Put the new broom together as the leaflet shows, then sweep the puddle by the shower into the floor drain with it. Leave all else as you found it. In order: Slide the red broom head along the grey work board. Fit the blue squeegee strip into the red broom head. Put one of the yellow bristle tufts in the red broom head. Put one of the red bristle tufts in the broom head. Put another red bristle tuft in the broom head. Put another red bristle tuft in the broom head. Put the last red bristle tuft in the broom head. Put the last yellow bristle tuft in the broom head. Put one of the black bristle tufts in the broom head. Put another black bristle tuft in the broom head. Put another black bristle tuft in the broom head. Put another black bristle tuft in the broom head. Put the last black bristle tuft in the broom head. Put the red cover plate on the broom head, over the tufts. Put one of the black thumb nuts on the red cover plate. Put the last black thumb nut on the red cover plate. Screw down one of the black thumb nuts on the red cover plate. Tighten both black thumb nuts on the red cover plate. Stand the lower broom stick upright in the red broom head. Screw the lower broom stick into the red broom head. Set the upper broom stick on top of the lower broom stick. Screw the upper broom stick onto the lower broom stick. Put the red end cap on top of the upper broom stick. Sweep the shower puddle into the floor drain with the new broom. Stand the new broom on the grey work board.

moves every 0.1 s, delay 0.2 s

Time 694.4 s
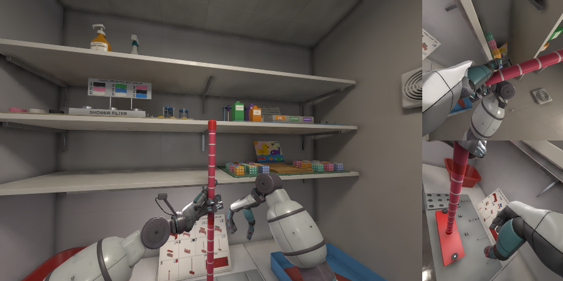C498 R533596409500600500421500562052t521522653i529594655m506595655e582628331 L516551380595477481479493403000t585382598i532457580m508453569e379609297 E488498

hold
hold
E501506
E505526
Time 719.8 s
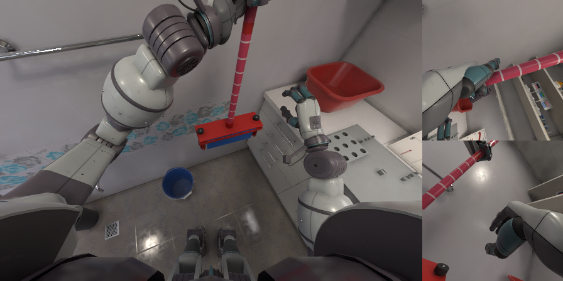C558 R572596350487538592495407537037t522530653i529586654m506587654e583653191 L538516345596473495492492401000t585382598i531457579m508453569e405611313 E500558

B500501506
B500501506
B500501507
B500501507
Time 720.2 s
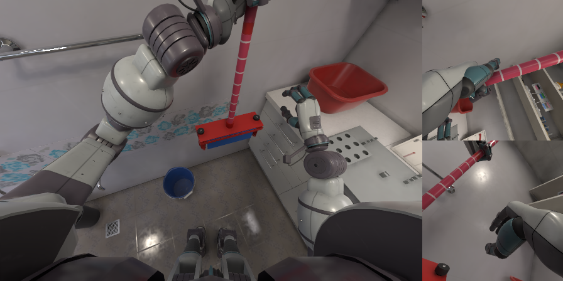C558 R572596350487538592495407537037t522530653i529586654m506587654e583653191 L538516345596473495492492401000t585382598i531457579m508453569e405611313 E500558

B500502508
B500502508
B500502509
B500501509
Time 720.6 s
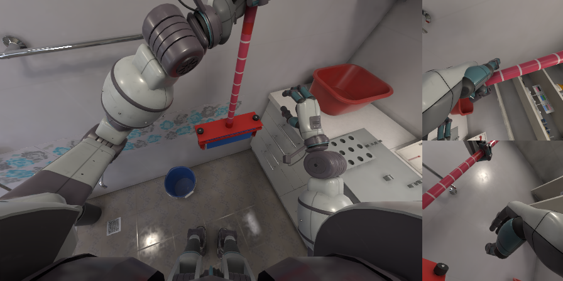C558 R572596350487538592495407537037t522530653i529586654m506587654e582653191 L538516345596474495492492401000t585382598i531457579m508453569e405611312 E500558

B500501509
B500501509
B500502509
B500502510
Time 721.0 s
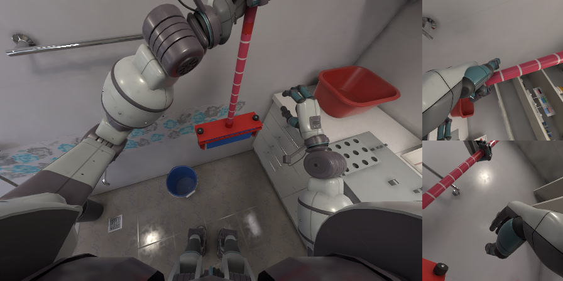C558 R572596350487538592495407537037t522530653i529586654m506587654e582653191 L538516345596473495492492401000t585382598i531457579m508453569e405611312 E500558

B500502510
B500502510
B500502509
B500501509
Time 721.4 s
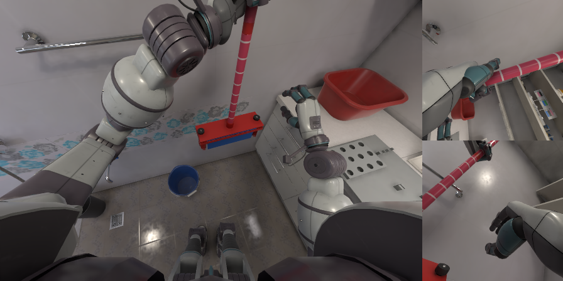C558 R572596350487538592495407537037t522530653i529586654m506587654e583653191 L538516345596473495492492401000t585382598i531457579m508453569e405611312 E500558

B500501509
B500502510
B500502510
B500502509
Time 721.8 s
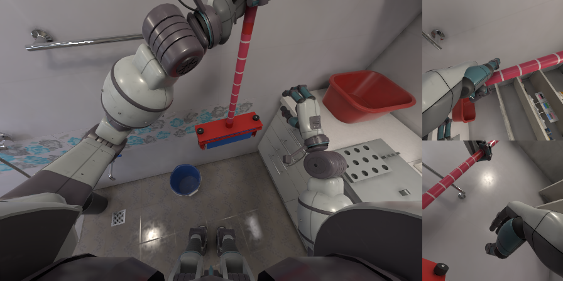C558 R572596350487538592495407537037t522530653i529586654m506587654e582653191 L538516345596474495492492401000t585382598i531457579m508453569e405611313 E500558

B500501508
B500501508
B500501508
B500501508
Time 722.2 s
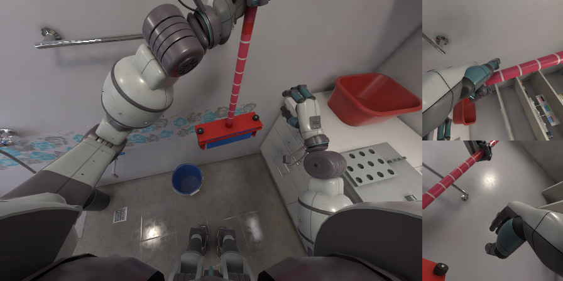C558 R572596350488538592495407537037t522530653i529586654m506587654e583653191 L538516345596473495492492401000t585382598i531457579m508453569e405611312 E500558

B500501507
B500502507
B500502506
B500501506
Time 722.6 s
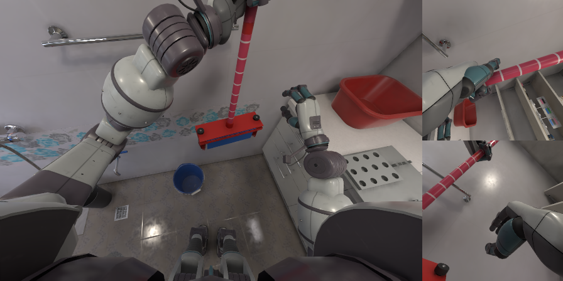C558 R572596350487538592495407537037t522530653i529586654m506587654e582653191 L538516345596473495492492401000t585382598i531457579m508453569e405611313 E500558

B500500505
B500501505
B500501504
B500501504
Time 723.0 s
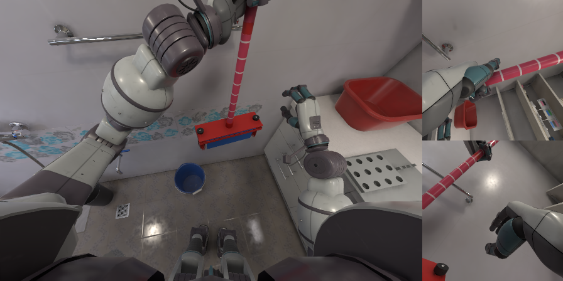C558 R572596350488538592495407537037t522530653i529586654m506587654e583653191 L538516345596473495492492401000t585382598i531457579m508453569e405611313 E500558

hold
B500500502
hold
B500500501
